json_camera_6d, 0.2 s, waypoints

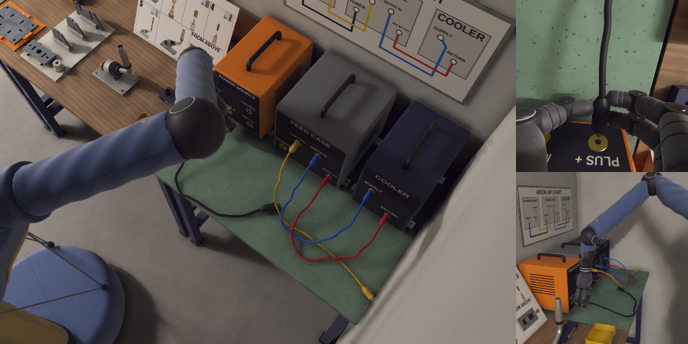R -140 -162 1657, 5 38 92, -80 -54 27, 14, tips 0 -21 158, 15 14 158, -15 18 159. Base. Camera 2281, -1 -45 -90
{"arm": {"position": [-0.140, -0.162, 1.657], "rotation": [-0.600, 0.750, -0.279, -0.799, -0.538, 0.269], "gripper": 0.014, "thumb": [0.000, -0.021, 0.158], "index": [0.015, 0.014, 0.158], "middle": [-0.015, 0.018, 0.159]}, "base": [0.000, 0.000, 0.000]}

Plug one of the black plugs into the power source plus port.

{"arm": {"position": [-0.137, -0.166, 1.658], "rotation": [-0.605, 0.744, -0.284, -0.795, -0.542, 0.273], "gripper": 0.000, "thumb": [0.000, -0.010, 0.153], "index": [0.015, 0.004, 0.152], "middle": [-0.015, 0.008, 0.155]}, "base": [0.000, 0.000, 0.000]}
